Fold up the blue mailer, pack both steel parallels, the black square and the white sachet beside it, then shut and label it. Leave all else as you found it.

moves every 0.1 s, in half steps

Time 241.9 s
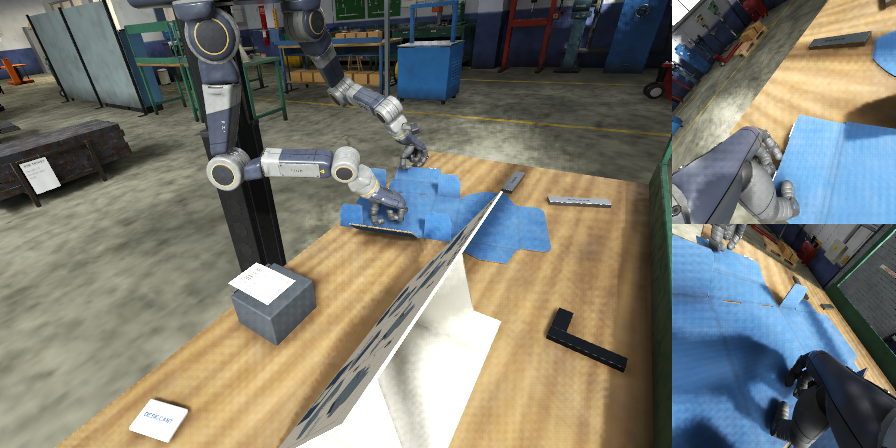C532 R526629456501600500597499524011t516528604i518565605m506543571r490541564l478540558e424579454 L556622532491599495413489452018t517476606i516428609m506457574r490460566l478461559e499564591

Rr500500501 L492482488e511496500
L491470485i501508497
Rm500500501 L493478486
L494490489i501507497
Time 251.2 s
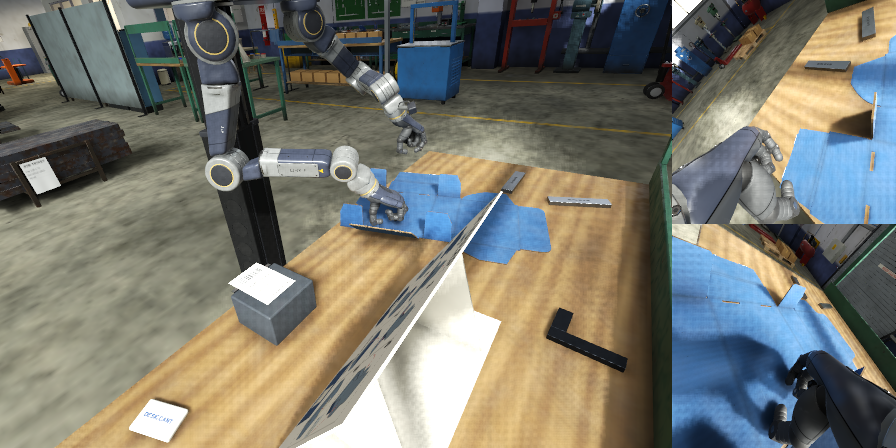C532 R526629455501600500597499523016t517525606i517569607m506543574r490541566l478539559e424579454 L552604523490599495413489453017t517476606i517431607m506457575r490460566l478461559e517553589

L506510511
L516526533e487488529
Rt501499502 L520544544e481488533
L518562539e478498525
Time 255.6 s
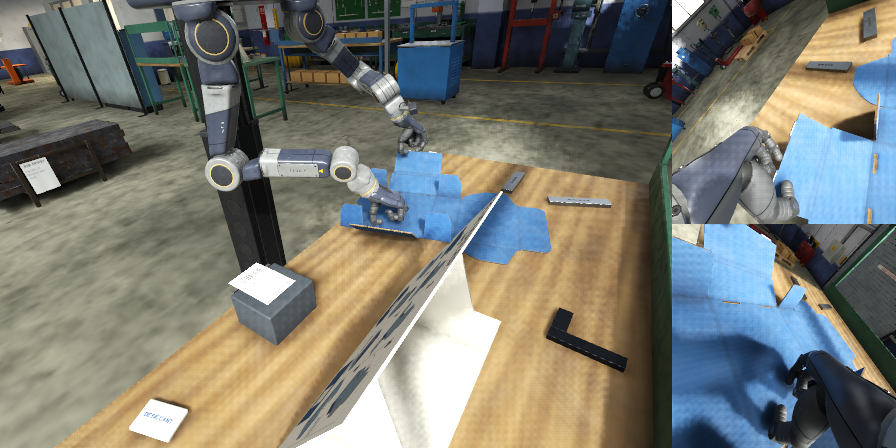C532 R526629455502600500597498523017t517524606i517570608m506543574r490541566l478539559e424579454 L553605523491600495413490453017t517476606i517431607m506457575r490460566l478461559e517553589

Ri498506503
L494490489500504500500
L487474475500512500500
L481464461500522500500i500501500
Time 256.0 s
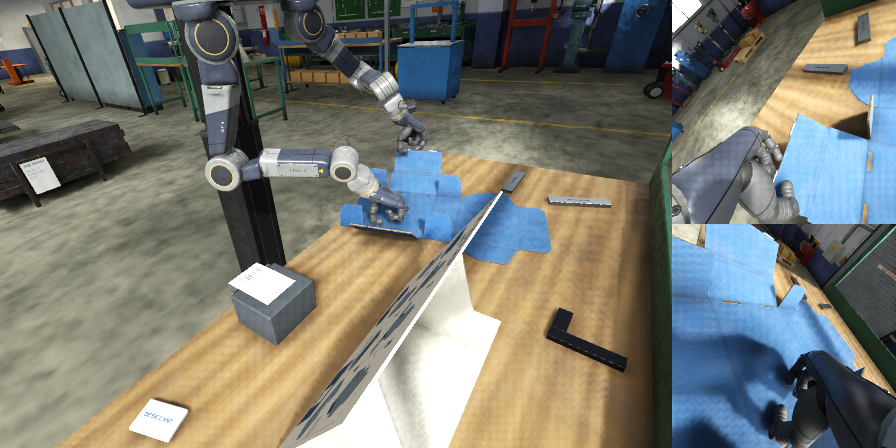C532 R526629455502600500597498523017t517524606i517570608m506543574r490541566l478539559e424579454 L552602521491600496411490456017t517476606i517431608m506457575r490460566l478461559e518553588

L476460452499532502500
L471462443499534502500e532484473
L468468435500532500500e536486459
L468476429500526500500e534496445
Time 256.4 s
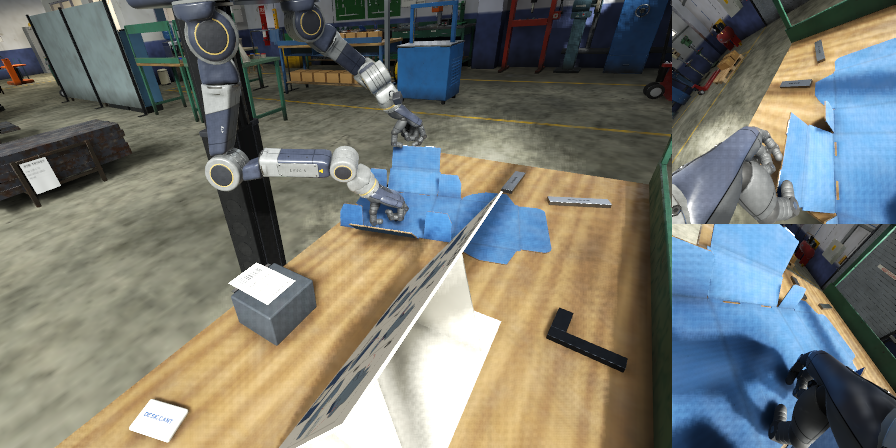C532 R526629455502600500597498523017t517524606i517570608m506543574r490541566l478539559e424579454 L546594509490599498403490478017t517476606i517430608m506457575r490460566l478461559e525550582

L468488424500522500500e529502436
L482496461
Ri499505503 L512502527500494500500
L531510573500484500500
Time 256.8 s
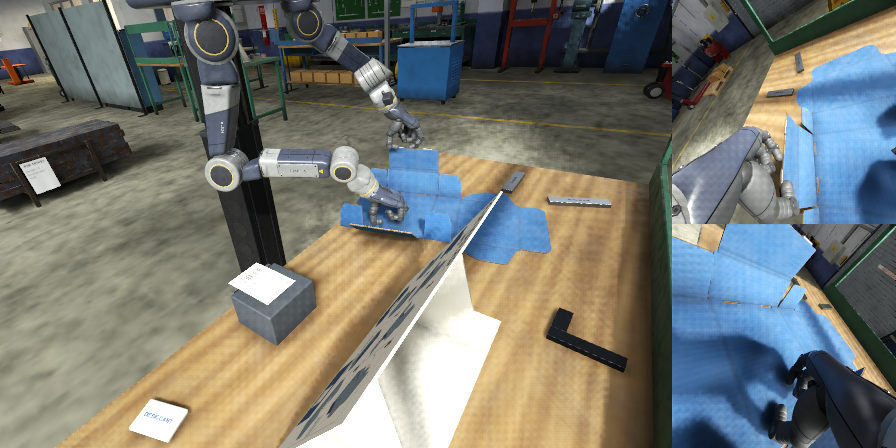C532 R526629455502600500597498523017t517524606i517570608m506543574r490541566l478539559e424579454 L543593503490600499402490485017t517476606i517431608m506457575r490460566l478461559e528550577

Rt502500501 L534518585497482501500e463494578
L530506570498494499500e471480570
L518478548500516500500
R496504500 L501468522501534498500i500499500
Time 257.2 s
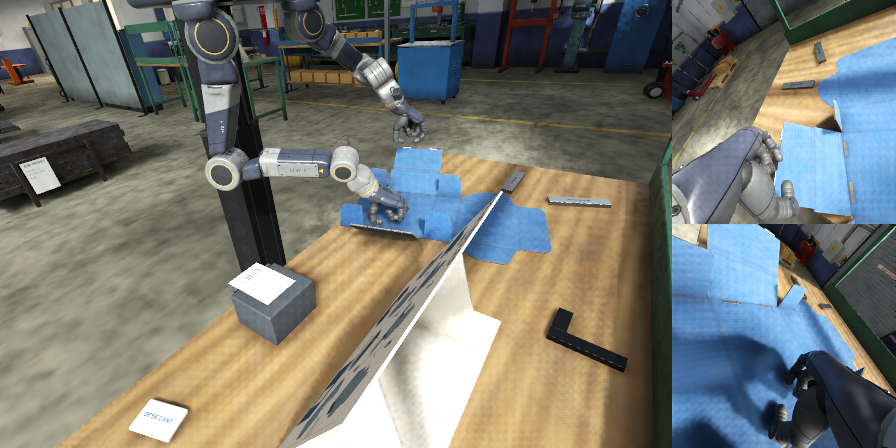C532 R526629455502600500597498523017t517524606i517570608m506543574r490541566l478539559e424579454 L549593518490599498402490483016t517476606i517431608m506457575r490460566l478461559e521546592

R495482502 L485480504498544490500
R497460501i499503502 L474492495495548487500
R497446501499500502500t498500500i500498499 L468494492495550487500e481462546
R497446501499502506500t498500499i501496497 L467494492495550487500e485456544
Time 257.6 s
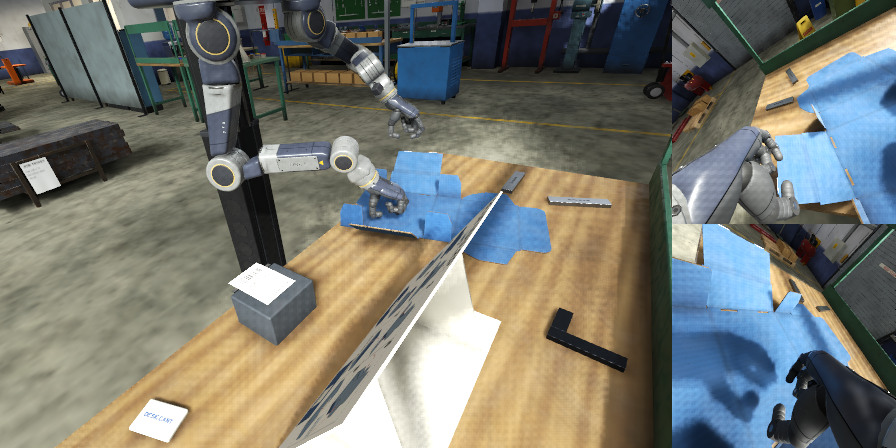C532 R526621456500600500597500523019t518524607i516574610m506543574r490541566l478539559e424579454 L545590518497600498402498519017t517476606i517430608m506457575r490460566l478461559e517539603

R499454502500504511500i501496498 L469496490493548486500e479458541
R501462503498504514500 L471496491493548486500e476456539
R501468503497506521500 L471496491495548487500e479452537
R501472503497508525500 L468498492495548487500e482452531
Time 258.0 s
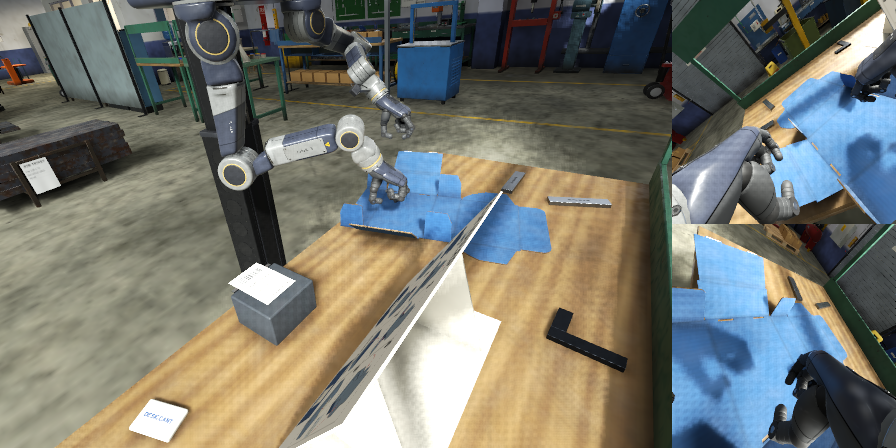C532 R525612456489599498597511520017t517524606i517570608m506543574r490541566l478539559e432579456 L539589515506600494416509554017t517476606i517430608m506457575r490460566l478461559e513529611

R501474503497508527500 L462502492494548489500
R501474503497508527500 L458506492494550493500
R502472501495510526500 L452512494497550497500
R500474500495510526500e563488522 L446518493498550499500
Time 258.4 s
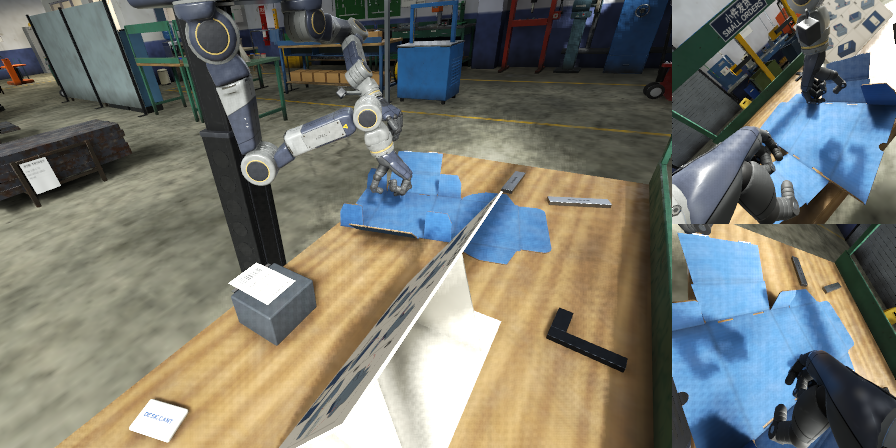C532 R525606457469595497594531512017t517524606i517570608m506543574r490541566l478539559e446578460 L531590514509599488443515581017t517476606i517430608m506457575r490460566l478461559e511518616

R500474500497508525500 L442520492498550499500
R501474503497508525500 L442520493500552500500
R501474503497510527500 L442520493500552500500
R500480500497508521500 L454516495500538500500
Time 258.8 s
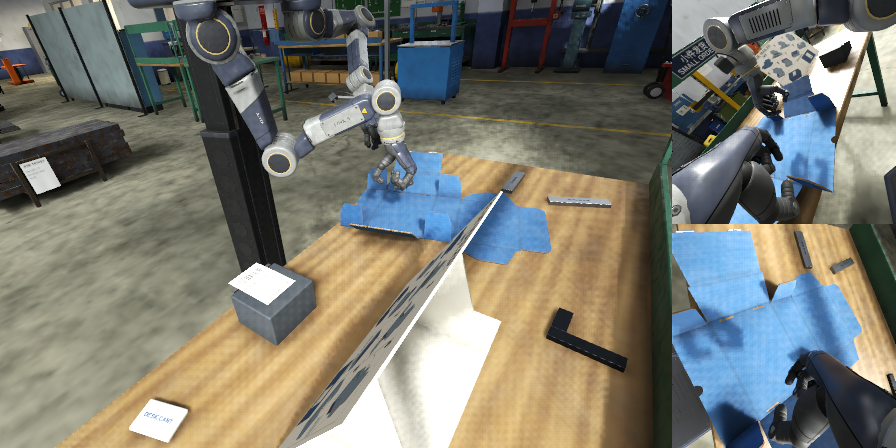C532 R525601457453588497588547506017t517524606i517570608m506543574r490541566l478539559e459575464 L520595512505599485474516595017t517476606i517430608m506457575r490460566l478461559e518510612

R498490499 L477508498499518502500
L492500499
hold
hold
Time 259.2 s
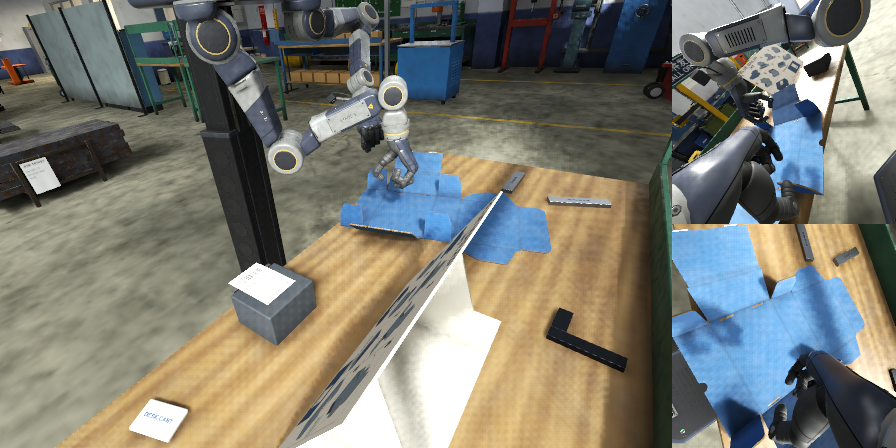C532 R525599457447585498585553503017t517524606i517570608m506543574r490541566l478539559e461574464 L515596512502599484486516598017t517476606i517430608m506457575r490460566l478461559e520508611

hold
hold
Rt501498504i499504506m500500505r500499501 L498500499
Rt501489514i500515515m499503521r500497512l501498505
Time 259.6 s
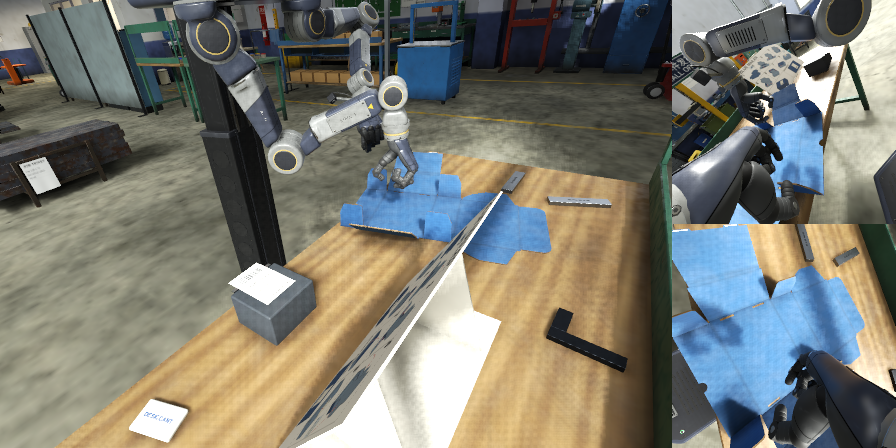C532 R525599457447585498585553503018t517524607i517571610m506543575r490540566l478539559e461574464 L515596512502599484486516598017t517476606i517430608m506457575r490460566l478461559e520508611

Rt500475517i501527516m498524542r498512541l501500526
Rt498469511i503529508m498555543r497542553l497524546
Rt499477503i505517501m499551526r497567537l492559537
Rt498489499i503507499m500535507r499553512l493561514
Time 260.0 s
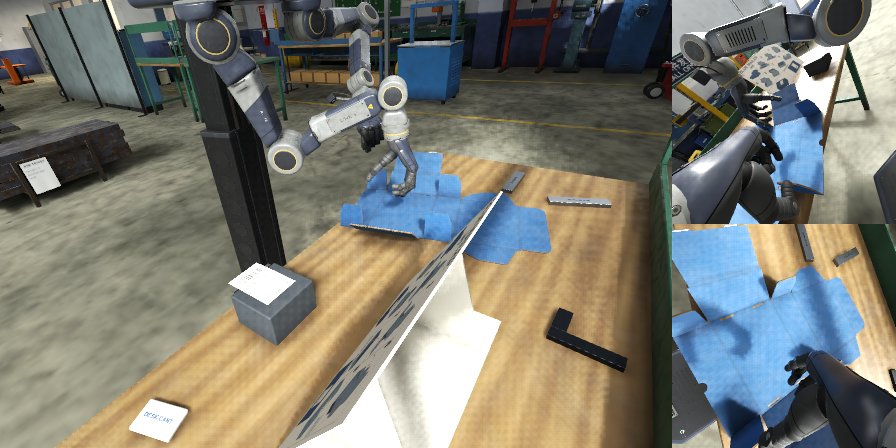C532 R525599457447585498585553503090t516492624i519604625m504590626r487580623l475565608e461574464 L515596512502599484486516598017t517476606i517430608m506457575r490460566l478461559e520508611

Rt499496499m500516500r500521500l497535497
Rm500508499r500508499l500511496
R497498501501500503500l500505497 L496502498501502498500
R500490509500498515500l500504498 L486514492498520499500
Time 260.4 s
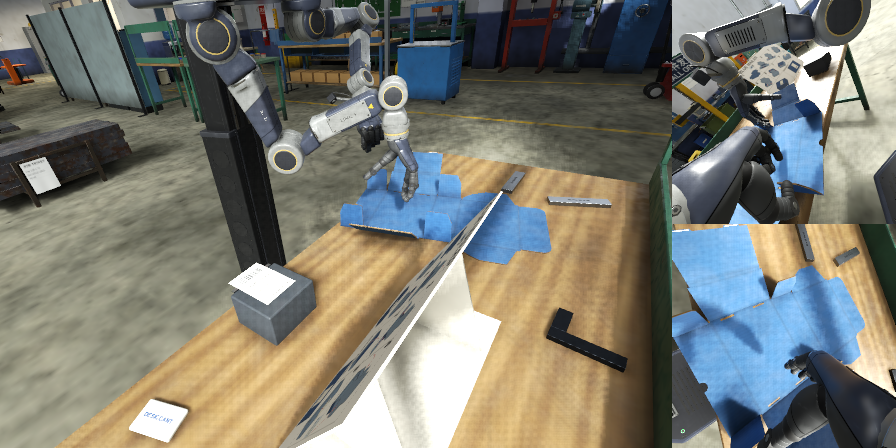C532 R525599457446584498584554503096t515488623i521606624m504606625r487606622l472602604e462574464 L515596512502599484487516598017t517476606i517430608m506457575r490460566l478461559e521509611

R506482516498498530500 L478526486497540501500
R509486515498500534500e564458544 L476532485496548500500
R507496514499500530500e556450576 L474534484496548500500
R501518518500498524500e534464557 L475544487496540500500
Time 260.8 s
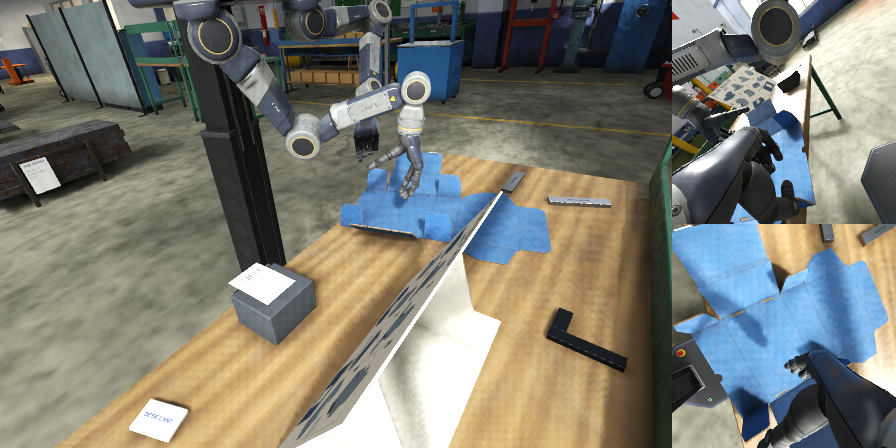C532 R526596461428570497570572503096t515488623i521606624m504606625r487607622l472604602e474565473 L510603508496598481519519596017t517476606i517430608m506457575r490460566l478461559e532507599

R496540514500498515500e513486519 L481556489496532498500e526542457
R496560505499498506500 L486574492498522499500e505570478
R496572500 L494582493500512500500e488584492
R496560498 L497554497e487554499
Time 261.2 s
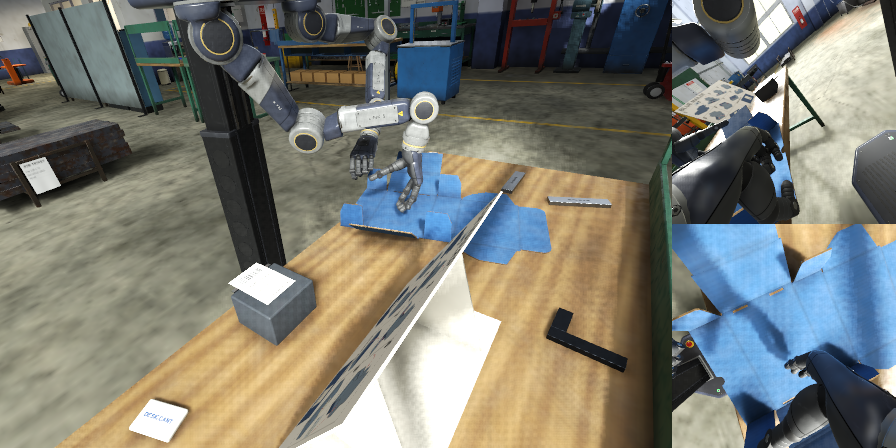C532 R526608463423564496564577504096t515488623i521606624m504606625r487607622l472604602e474565475 L508619507493598481536521591017t517476606i517430608m506457575r490460566l478461559e534521594

R498538499 L501518498e496516498
R498530499 L506500496e502500495
R498526499 L512496492e506498492
R495522498 L518490490
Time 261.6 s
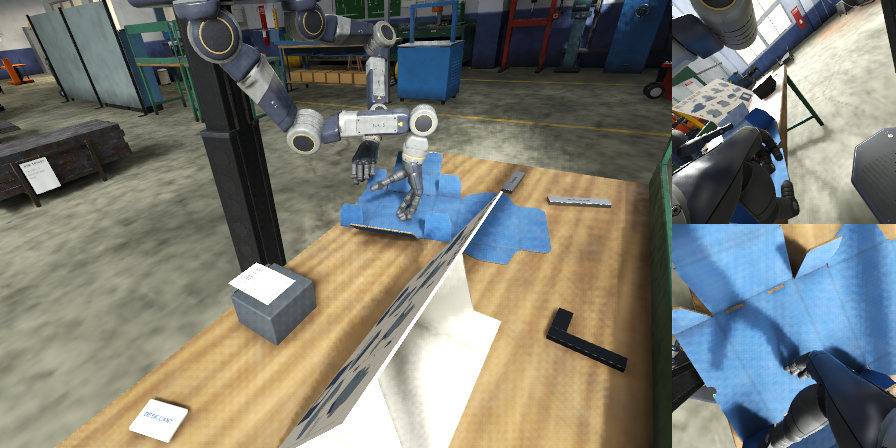C532 R527614463424565496565576504096t515488623i520601626m504603625r487605623l472604602e474565475 L509621506493598481536521591017t517476606i517430608m506457575r490460566l478461559e534523593

Ri501507498m500505500 L519480491
R488518497i501509497m500507499r501506498 L522472490
Ri501511496m500509499r501507497 L525466487
Ri501513496m500510499r501508497 L532464484
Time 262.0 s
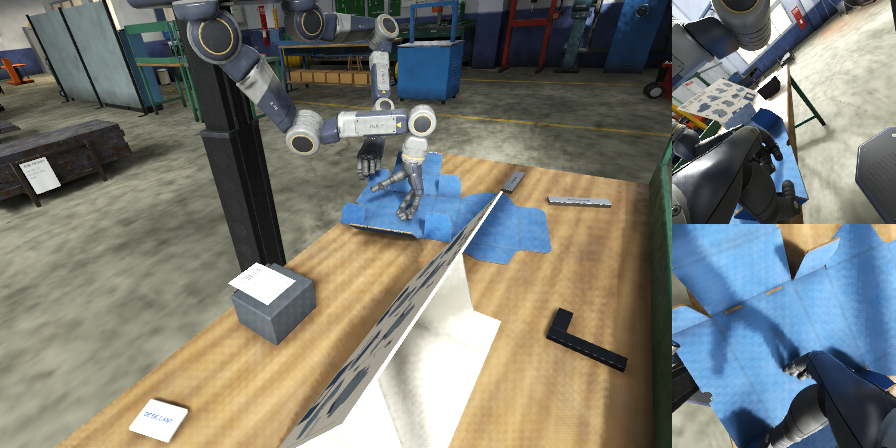C532 R527615463426567496567574504096t515488623i521598627m504600626r488602623l472604602e473566475 L514615504493598481536521591017t518476606i517430608m506457575r490460566l478461559e536518591

Ri501515495m500512499r500509497 L539466481
Ri501516494m499513498r500509498 L549472478
Ri501516494m499513498r500509498 L559480476t496500500
Ri501517493m499513498 L564490474t495501500
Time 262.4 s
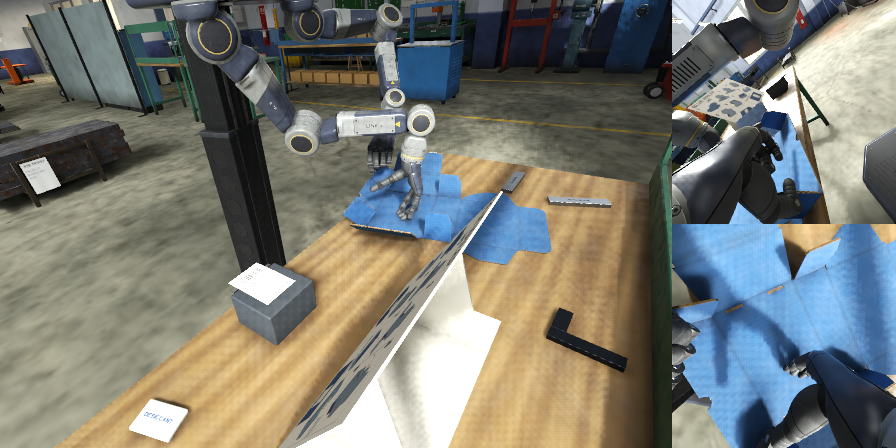C532 R527614463426567496567574503096t515488623i521600626m504602626r488605622l472604602e473566475 L523609500493598481536521591016t520475606i517430608m506457575r490460566l478461559e540511587

Ri501517493m499514498r500508498 L567500473
Ri501518493r500508498 L561512477t495502501
R493520497501502507500i502518492m499515497 L548518480t495502502
R487524499502506496500i502519492r499509497 L530522487t496503502
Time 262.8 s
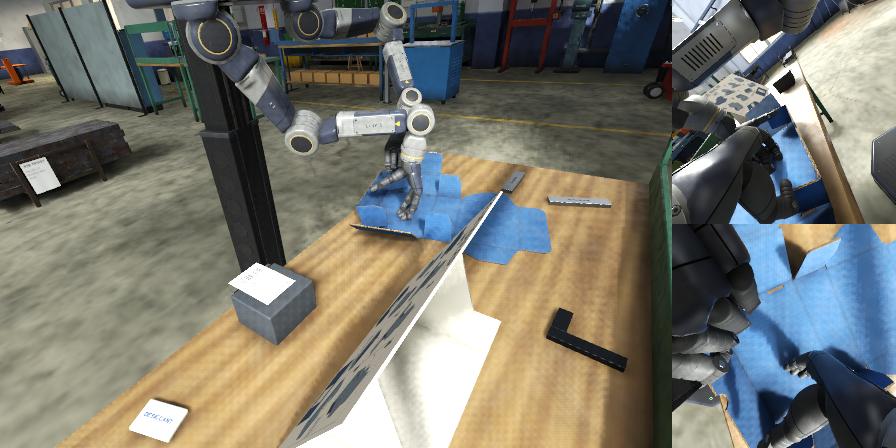C532 R527614463426567495567574503096t515488623i521602625m504603626r488606622l472604602e473566475 L535609496493598481536520591015t516474605i517430608m506457575r490460566l478461559e542511581

R482528501501508483500m499516497 L516522494t498503502
R479530502501510478500m499517497 L505516498
R479530502501512478500i502521491m499518497 Lt502504503
R482532501500512480500m499519497 Lt504504503
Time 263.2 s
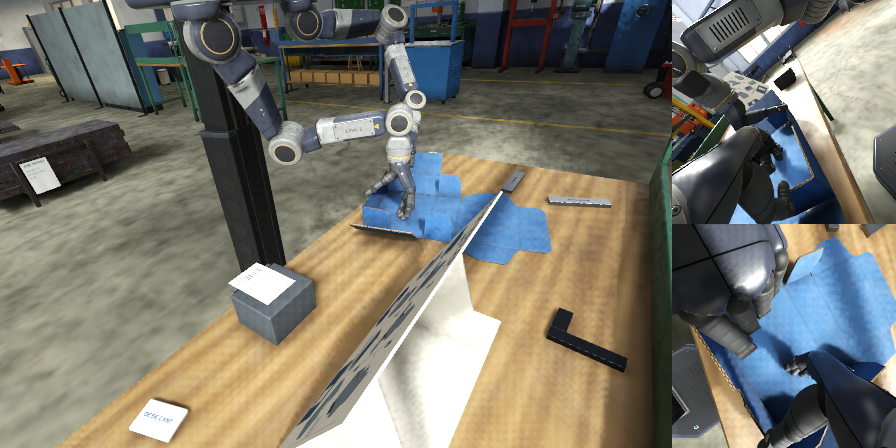C532 R524616464442581500581558497096t515488623i521603625m504603626r487610621l472604602e459573474 L537611495494598481536520591016t512474605i517430608m506457575r490460566l478461559e543513580

R482532501500512480500i501518491m500519496 Lt505504503
R482534501500512480500i501516492m500520496r500502500 Lt506504503
R484532502499510482500i500511494m500521495r500495502 L497506501t506505503
R487526501501506494500i499497502m500523495r500493502 L497474501t506505503
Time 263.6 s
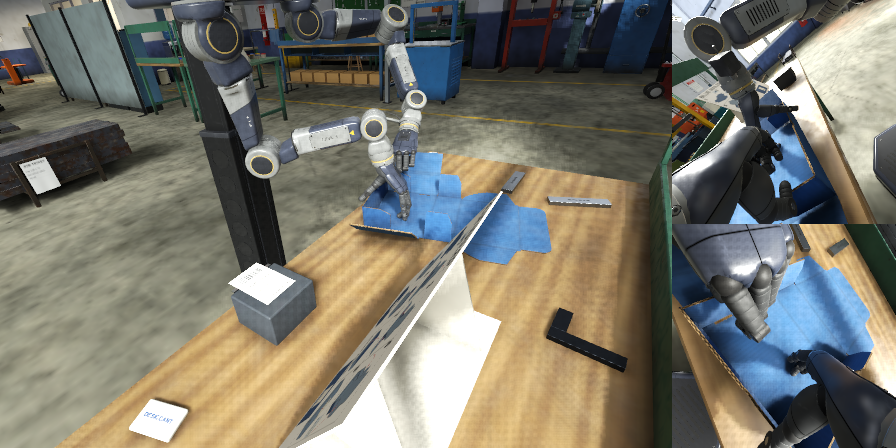C532 R523619464459591504591541490096t515485622i522619617m504601625r487614619l472604602e444578467 L537611495494598481537520591016t514475606i517430608m506457575r490460566l478461559e543512580

Ri499490506m500524495 L500440504t505504503
R495522498t499505501i499488506m500524495r500497501 L509426513t501499500
Rt499506502 L518428523t498497498
Rm500524495 L529434533
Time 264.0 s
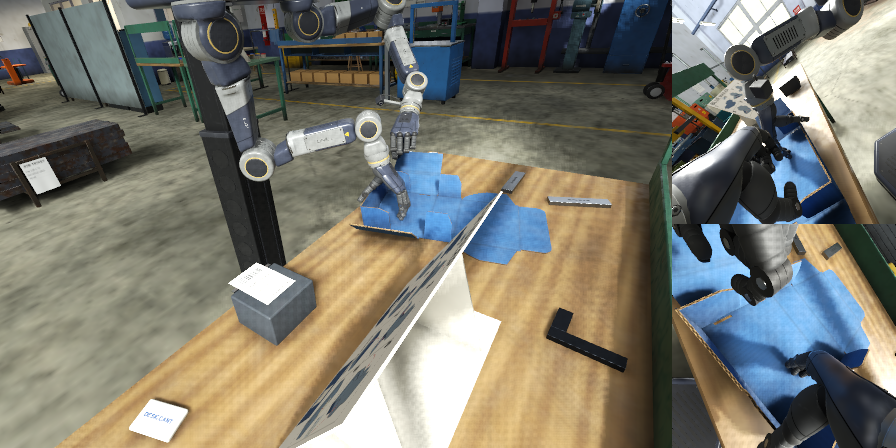C532 R522619465463593504592537488096t516486622i521607624m504603625r487607622l472604602e442578466 L539596498494598481536520591019t519478608i517430608m506457575r490460566l478461559e541499584

Rt499505502m500525495 L537442541
L540446547
Rt499507502 L541450545
Rt499508502m501524494 L527472528
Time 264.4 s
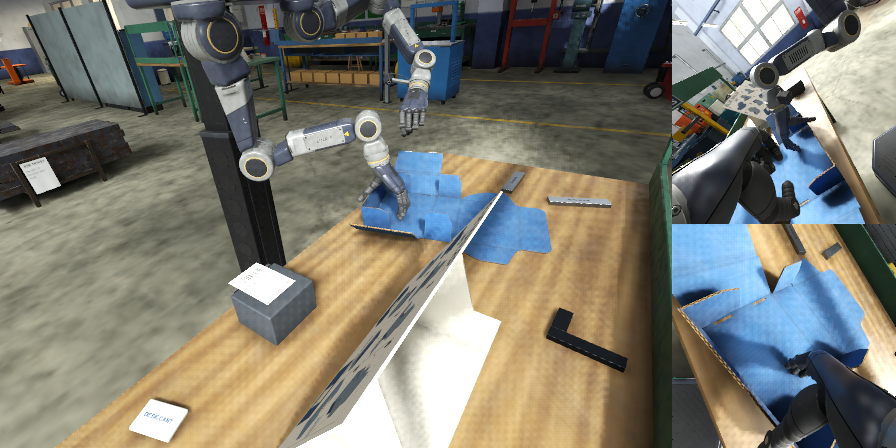C532 R522619465463593504592537488096t515485622i521606624m504604625r487607622l472604602e442578466 L547583508494598480536521591018t517476607i517430608m506457575r490460566l478461559e536489591

L512494508
Rt499510503
hold
Rt500510503 L502502496
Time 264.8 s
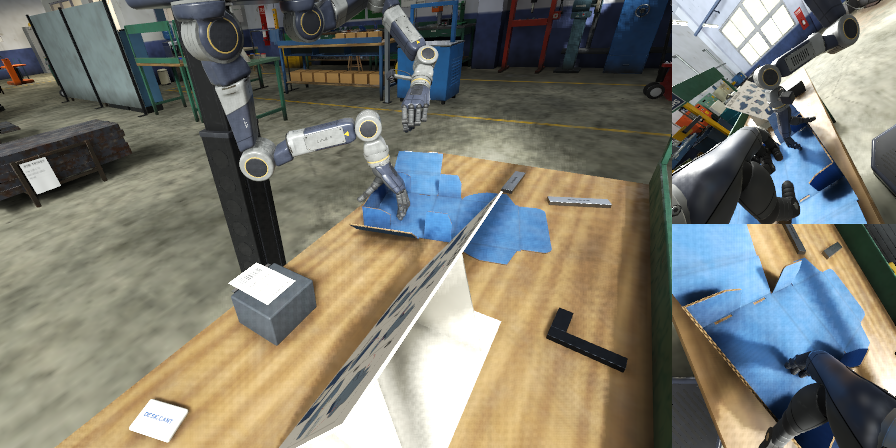C532 R522619465463593504592538488096t514487622i521606624m504605625r487607622l472604602e442578466 L548582509493598480536521591018t517476607i517430608m506457575r490460566l478461559e535488592

hold
L503502497
Rt501506502 L504502495
Rt501504501
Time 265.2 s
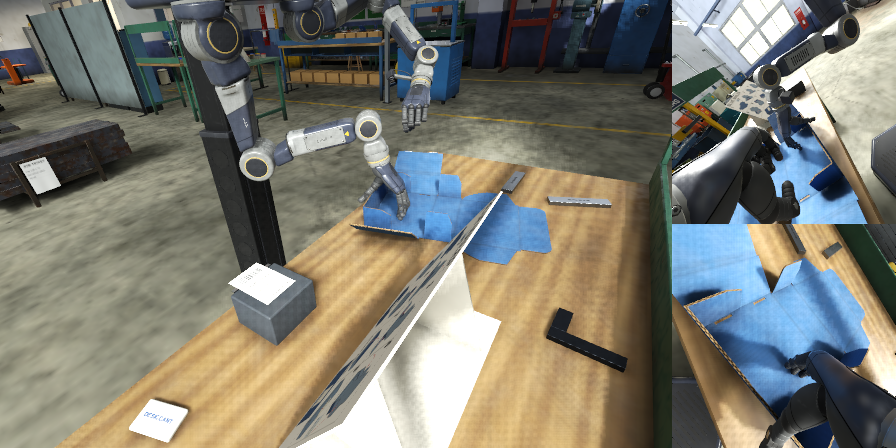C532 R522619465463593504592538488096t514488622i521606624m504605625r487607622l472604602e442578466 L548582509493598481536521591018t517476607i517430608m506457575r490460566l478461559e536488592

Rt500502501
Rt500501500 L503502497
Rt499501500
Rt500500499
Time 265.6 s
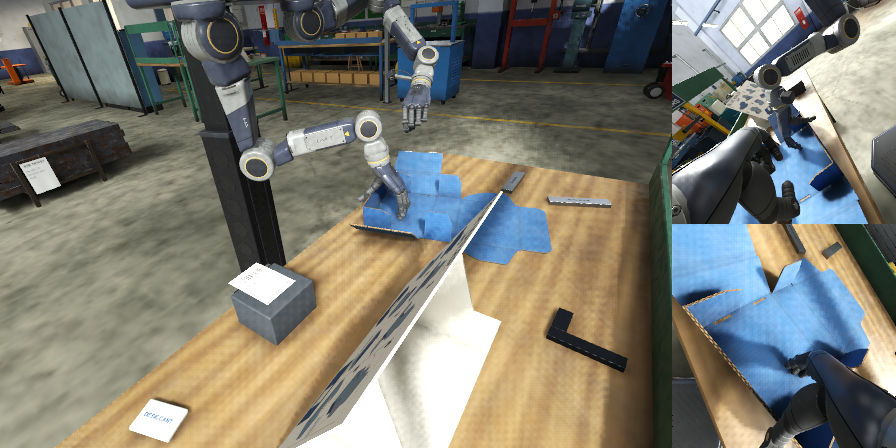C532 R522619465463593504592538488096t514484620i521606624m504604625r487607622l472604602e442578466 L548582509493598481536521591018t517476607i517430608m506457575r490460566l478461559e536488591

Rt499500500
hold
R497522497503498508500t500502501
Rm501525494
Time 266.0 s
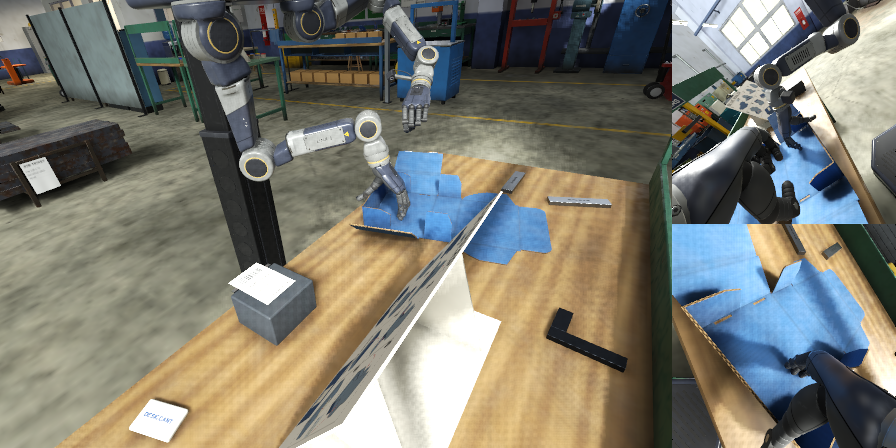C532 R522619465463593504592537488096t515481619i521606624m504604625r487607622l472604602e442578466 L548582509493598481536521591018t517476607i517430608m506457575r490460566l478461559e536488591

hold
hold
Rt499504501
hold
hold
Rt498504502
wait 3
Lt500501502i499496502m500499501
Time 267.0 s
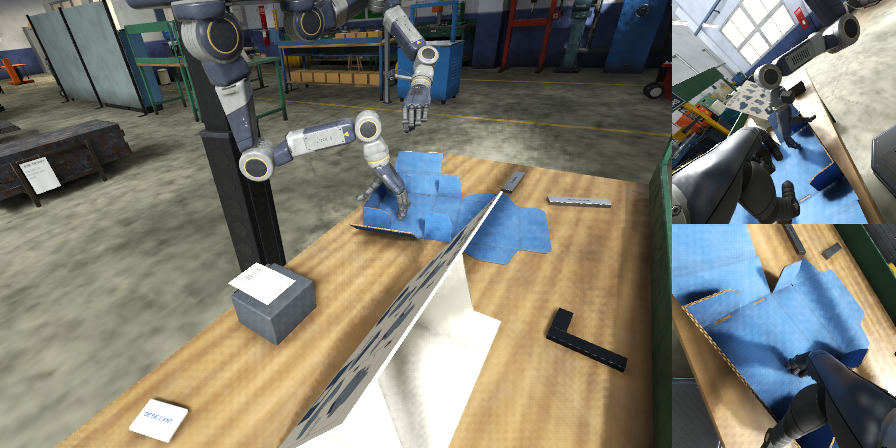C532 R522619465463593504592537488096t515481619i521606624m504604625r487607622l472604602e442578466 L548582509493598481536521591018t517476607i517430608m506457575r490460566l478461559e536488591

Lt500514512i499480507m499493517r500500506l501501503
Lt500534514i501464506m497466537r498487533l501500519
Lt498549502i503456499m497436535r495448548l496473543
Lt495542489i505462492m499426513r495415529l490432533
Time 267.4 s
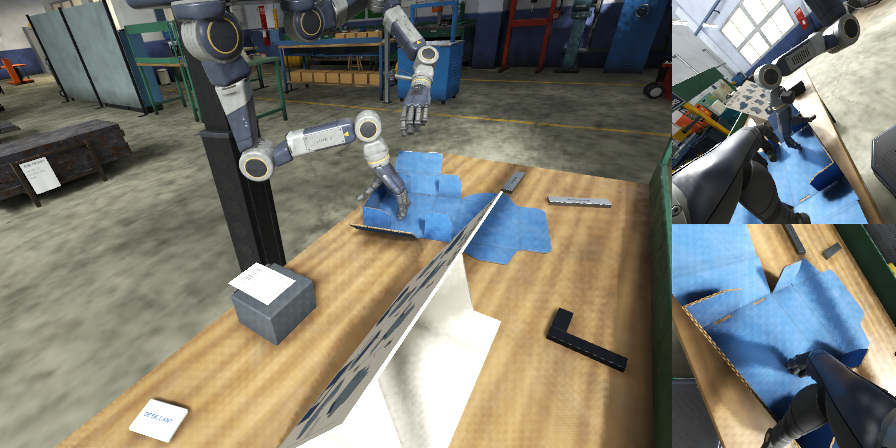C532 R522619465463593504592537488096t514481619i521606624m504604625r487607622l472604602e442578466 L548582509493598481536521591096t516519619i518386613m503407616r486428613l476448597e536488591

Lt497525486m501452497r499431505l489418500
Lt500510492i502490496m501479494r502466491l492445480
Lm500491496r502486492l501482486
Lt501502498l502495494
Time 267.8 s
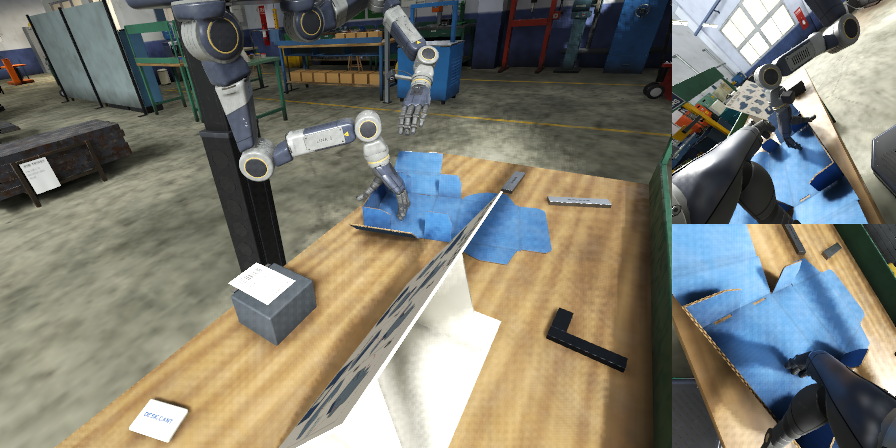C532 R522619465463593504592537488096t514481619i521606624m504604625r487607622l472604602e442578466 L548582509493598480536521591096t515535608i521370607m504371609r487372606l469378587e536488591

Ll502498498
Lt500498501i500504502m500501501r500500501
L507502490502488510500t500496505i500507506m500510509r500510509l502507508
L515500481506472520500i500506505m500505505l501503504
